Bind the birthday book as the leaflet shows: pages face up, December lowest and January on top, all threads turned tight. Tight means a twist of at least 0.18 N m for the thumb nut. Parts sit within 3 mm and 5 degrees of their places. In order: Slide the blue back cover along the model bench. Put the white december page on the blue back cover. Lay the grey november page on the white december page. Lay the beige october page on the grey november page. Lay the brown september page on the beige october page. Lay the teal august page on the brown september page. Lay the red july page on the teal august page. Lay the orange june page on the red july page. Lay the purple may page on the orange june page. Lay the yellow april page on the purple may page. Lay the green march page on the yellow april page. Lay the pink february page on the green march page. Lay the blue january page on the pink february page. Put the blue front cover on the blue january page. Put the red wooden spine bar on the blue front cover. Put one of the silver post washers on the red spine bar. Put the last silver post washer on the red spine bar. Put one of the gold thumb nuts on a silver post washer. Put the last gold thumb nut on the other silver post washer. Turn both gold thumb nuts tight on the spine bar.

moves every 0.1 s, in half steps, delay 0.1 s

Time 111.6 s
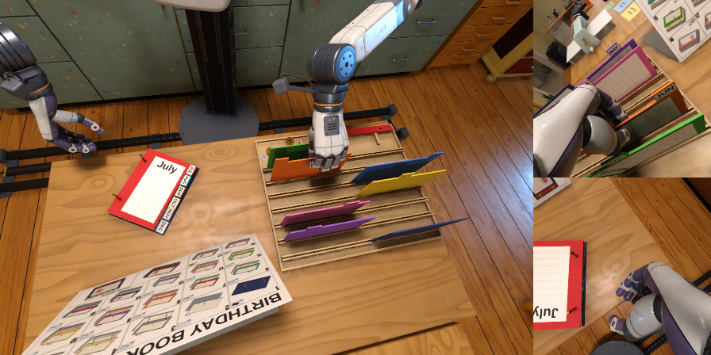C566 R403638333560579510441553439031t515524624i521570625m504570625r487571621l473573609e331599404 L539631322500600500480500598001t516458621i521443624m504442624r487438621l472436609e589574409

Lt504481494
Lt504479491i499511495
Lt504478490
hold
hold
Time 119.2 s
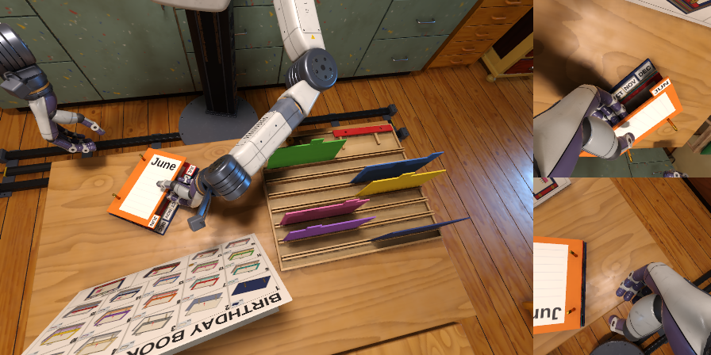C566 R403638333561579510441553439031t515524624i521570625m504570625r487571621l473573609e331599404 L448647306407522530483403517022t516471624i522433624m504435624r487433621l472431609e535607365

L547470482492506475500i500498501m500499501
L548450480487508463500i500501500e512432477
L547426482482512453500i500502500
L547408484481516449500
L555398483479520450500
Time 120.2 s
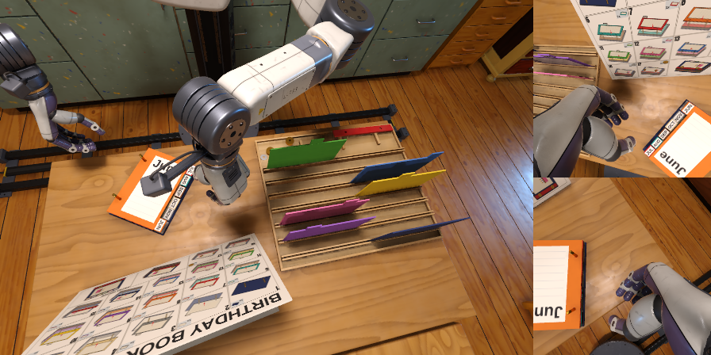C566 R403638333561579510441553439031t515524624i521570625m504570625r487571621l473573609e331599404 L481614296454583531436445554026t515474624i521432625m504433625r487432621l472430609e540574358

L608458474475528470500e550464522
L612470474475530472500e557476527
L616478472476532476500
L616488474476534478500
L616498474476536482500
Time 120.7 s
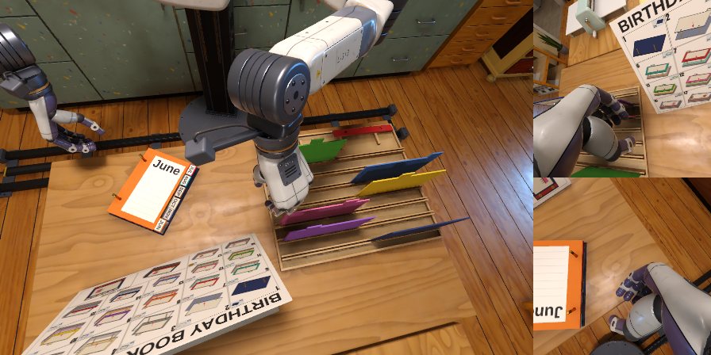C566 R403638333561579510441553439031t515524624i521570625m504570625r487571621l473573609e331598404 L511605289484597520444474579026t515474624i521432625m504433625r487432621l472430609e553566364

L618506473477536486500
L618516471479538490500e567516556
L612528474481538492500e559516553
L591542480483532493500e546520544
L565550486488524497500
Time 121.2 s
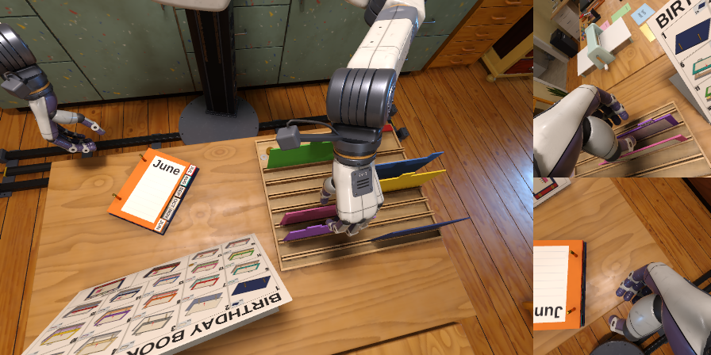C566 R403638333560579510441553439031t515524624i521570625m504570625r487571621l473573609e331599404 L541609282499600505472495596026t515474624i521432625m504433625r487432621l472430609e569569377

L535546491494514499500
L514532495496506500500
L500518500
L500508502500500500500
hold
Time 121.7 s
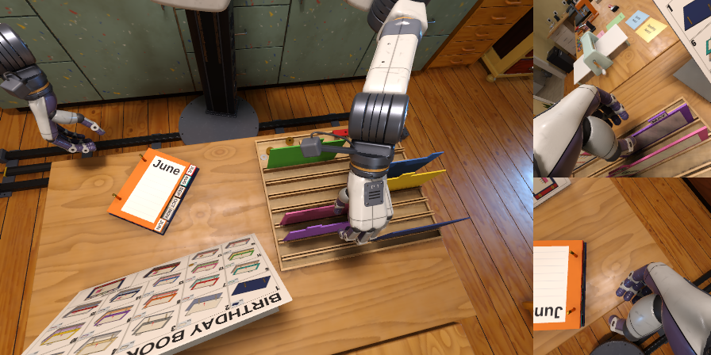C566 R403638333561579510441553439031t515524624i521570625m504570625r487571621l473573609e331599404 L548618280500600500480500598026t515474624i521432625m504433625r487432621l472430609e574573382

hold
hold
L498520500t500495500i500504500m500505500r500504500l501505500
L498542502
L498558504t500495500i500504500m500505500r500504500l500505500
L500558502t500499500i500499500m501500500r500503500
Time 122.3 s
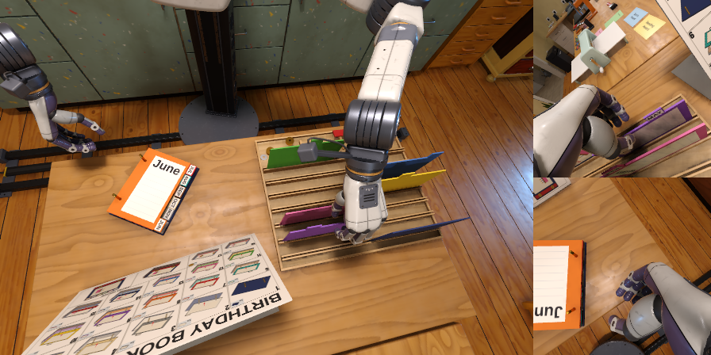C566 R403638334561579510441553439031t515524624i521570625m504570625r487571621l473573609e331599404 L547623281500600501480499598018t515470624i521436625m504437625r487436621l473434609e573574382

L498544502t500493498i500503499m500502499
L500524500t500499500i500502500m500501500
Lt500492498i500504500m500502500
L500502500t501485495i500507498m500504499
Lt500503501i500500501m500499501
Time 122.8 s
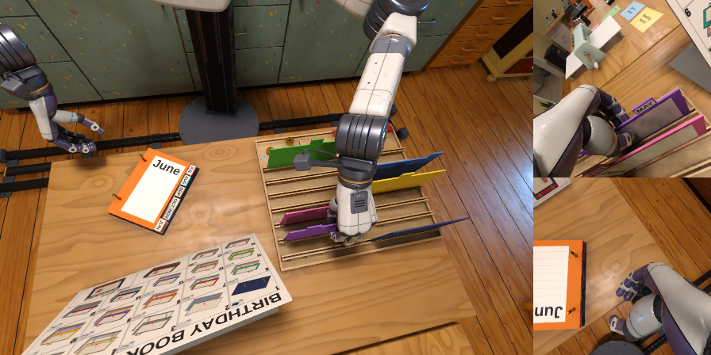C566 R403638333560579510441553439031t515524624i521570625m504570625r487571621l473573609e331599404 L547631281500600501480499598009t515463623i521439625m504439625r487438621l472436609e573578382

Li500498501m500498501
Lt499511503
Lt501493499i500510497m500509497r500504500l500505500
Lt503478493i500511496m500511495
Lt504478493i500511496m501511495
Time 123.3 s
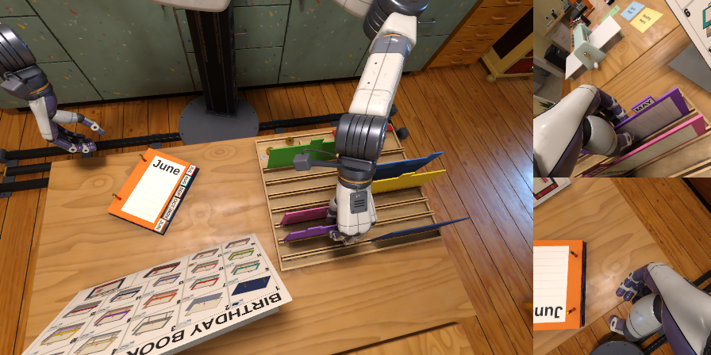C566 R403638333560579510441553439031t515524624i521570625m504570625r487571621l473573609e331599404 L547631281500600501480500598004t516463624i521444624m504443624r487440621l472438609e573578382

Lt504477490i499511495m501510494
Lt504474486i499511495
hold
hold
Lt504476487m500511494
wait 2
L500486500
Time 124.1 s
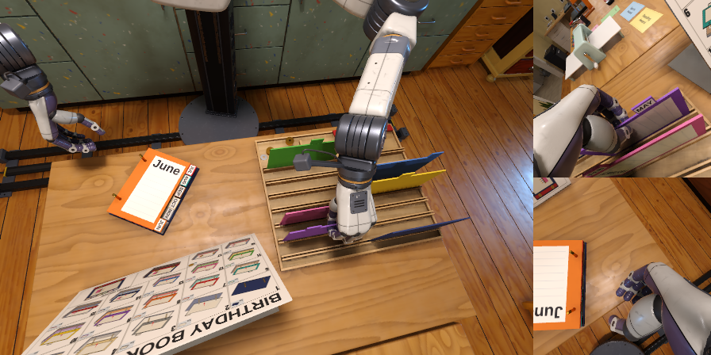C566 R403638333560579510441553439031t515524624i521570625m504570625r487571621l473573609e331599404 L547631281500600500481500598000t517457622i522445623m504445623r487442621l472441609e573578382

L500468500
L500436500e502474500
L500408502e502466500
L500382500e500458496
L498372500e493458493
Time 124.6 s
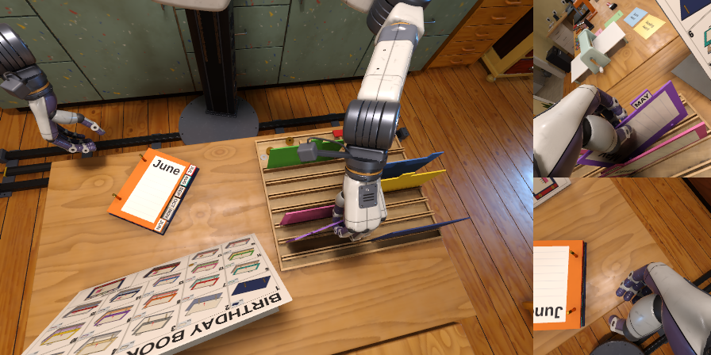C566 R403637333560579510441553439031t515524624i521570625m504570625r487571621l473573609e331598404 L547619281500600500480500598000t518457622i522444624m504447622r487442621l472441609e574573382

L486370501e487454487
L466382507502496500500e480454484
L427418519506488501500
L394458526510480503500
L376492529514472505500
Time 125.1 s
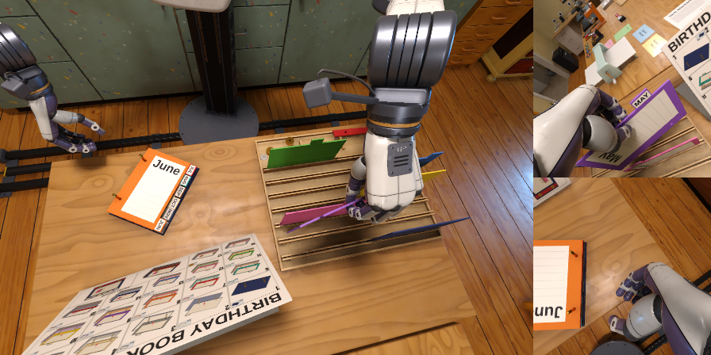C566 R403638333560579510441553439031t515524624i521570625m504570625r487571621l473573609e331599404 L541590283499600502477498597000t518457622i522444624m504447622r487442621l472441609e570563378

L376508529519466506500
L380516529521462510500e431486450
L382520529523464514500
L384524528524466518500
L384528528526468520500
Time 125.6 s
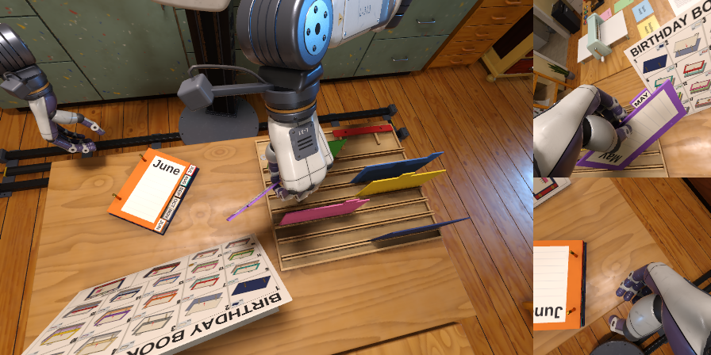C566 R403638333560579510441553439031t515524624i521570625m504570625r487571621l473573609e331599404 L509591290489598516451481585000t518457622i522444624m504447622r487442621l472441609e555559366

L386534528526468524500
L388538528527470528500e439520471
L392544528525474530500e450526478
L394548527525476534500
L398558527525476538500
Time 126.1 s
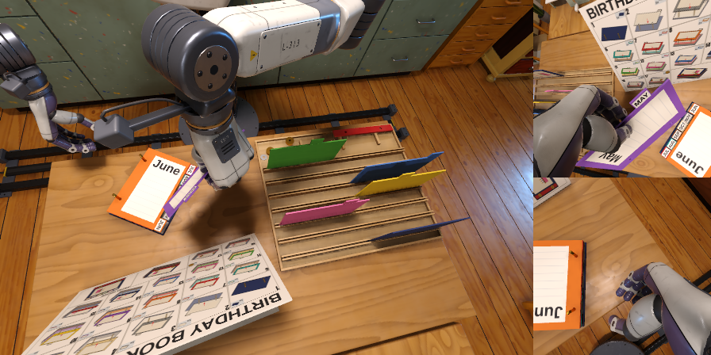C566 R403638333560579510441553439031t515524624i521570625m504570625r487571621l473573609e331598404 L479599298462588530438452562000t518457622i522444624m504447622r487442621l472441609e538564358

L404568527524476540500
L414582524522478544500
L426592523520480548500
L445602517521482552500e518594520
L465602511521484552500
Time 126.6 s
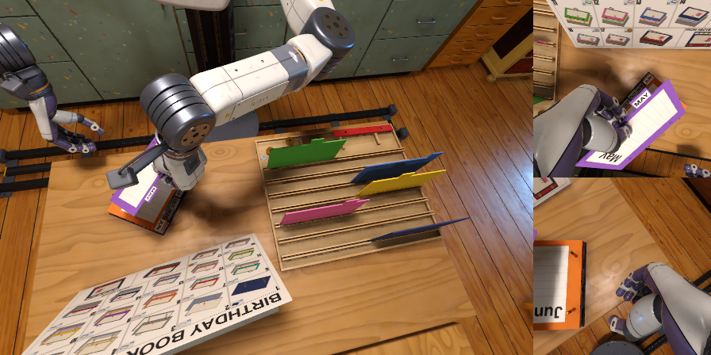C566 R403638333560579510441553439031t515524624i521570625m504570625r487571621l473573609e331598404 L453617304428560534452421538000t518457622i522443624m504447622r487442621l472441609e533583357

L484592505517486551500
L494576505514488547500
L502554502509492535500
L502534500504496524500
L502514498501498510500
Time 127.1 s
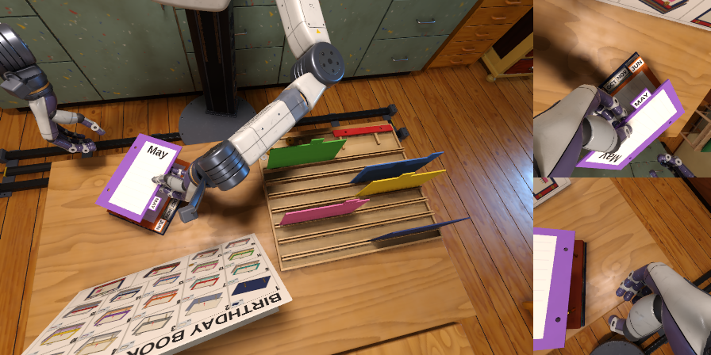C566 R403638333560579510441553439031t515524624i521570625m504570625r487571621l473573609e331599404 L447637306407521531485403521000t518457622i522443624m504447622r487442621l472441609e537604365

L500506500
hold
hold
L500504500498500502500
L500508500494500503500
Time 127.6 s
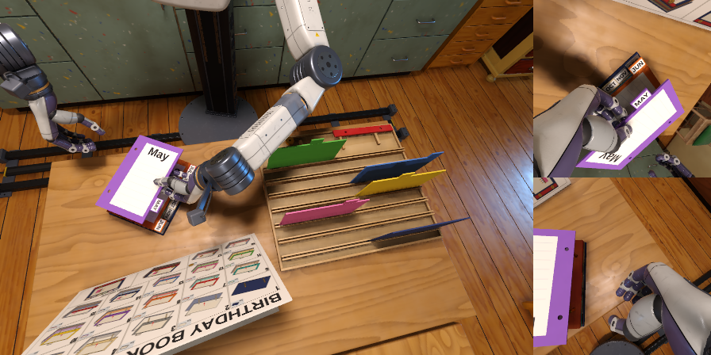C566 R403638333560579510441553439031t515524624i521570625m504570625r487571621l473573609e331599404 L447639306406517531489403520000t518457622i522443624m504447622r487442621l472441609e537606366

L502516502490500503500
L502522502488500503500
L502524502
L500520500496498500500
L498516500
